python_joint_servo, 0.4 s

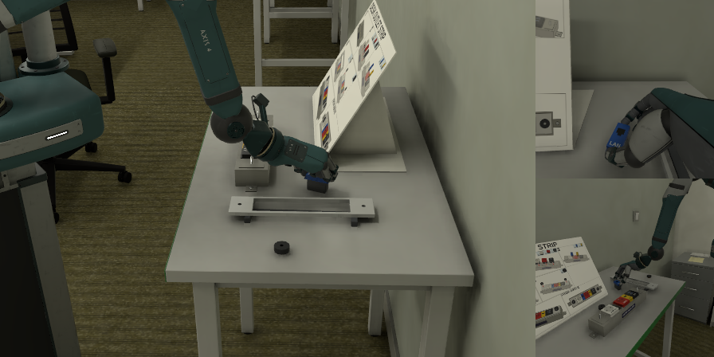R joints -68 57 108 -37 53, 259 576 889, -29 55 -78, 88 47 0, 27, tips 15 17 124, 15 74 125, 6 44 73. Torso joints 739. Base. Camera 1156 -211 1536, -71 52 -48, 60 80 -2
arm.servo_j([-1.179, 0.995, 1.892, -0.645, 0.926])
arm.gripper.move(0.027)
arm.move_thumb(0.015, 0.017, 0.124)
arm.move_index(0.015, 0.074, 0.125)
arm.move_middle(0.006, 0.044, 0.073)
torso.move(0.739)
base.move(0.000, 0.000, 0.000)

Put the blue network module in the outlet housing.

arm.servo_j([-1.274, 0.862, 2.018, -0.693, 0.922])
arm.gripper.move(0.011)
arm.move_thumb(0.016, 0.029, 0.123)
arm.move_index(0.016, 0.063, 0.124)
arm.move_middle(0.006, 0.044, 0.069)
